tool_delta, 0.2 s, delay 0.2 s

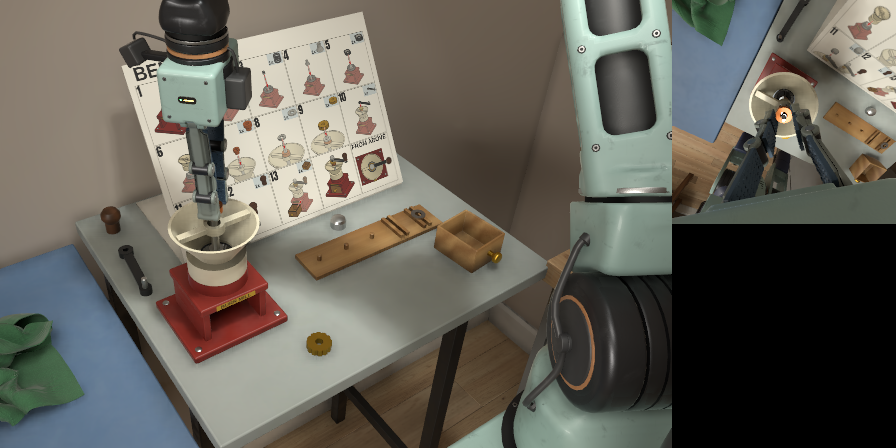R -127 476 650, 1 100 0, 14 0 99, 23. Base. Camera 679, 3 62 79, 100 -5 0

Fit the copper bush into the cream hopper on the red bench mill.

R500499518500500500495 B500500500
